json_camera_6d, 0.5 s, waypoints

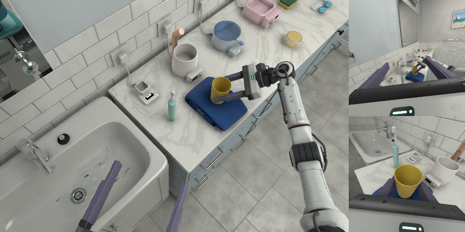R 165 -97 1001, -86 21 47, 3 -88 47, 68. L -49 122 486, 33 -80 50, 94 26 -19, 128. Camera 1791, 2 -46 -89
{"right": {"position": [0.165, -0.097, 1.001], "rotation": [-0.512, -0.415, -0.752, 0.033, -0.884, 0.466], "gripper": 0.068}, "left": {"position": [-0.049, 0.122, 0.486], "rotation": [-0.025, -0.536, -0.844, 0.945, 0.263, -0.195], "gripper": 0.128}}

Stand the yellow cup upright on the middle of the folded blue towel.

{"right": {"position": [0.164, -0.095, 1.004], "rotation": [-0.512, -0.414, -0.752, 0.036, -0.886, 0.463], "gripper": 0.100}, "left": {"position": [-0.049, 0.122, 0.486], "rotation": [-0.025, -0.535, -0.844, 0.945, 0.263, -0.195], "gripper": 0.128}}
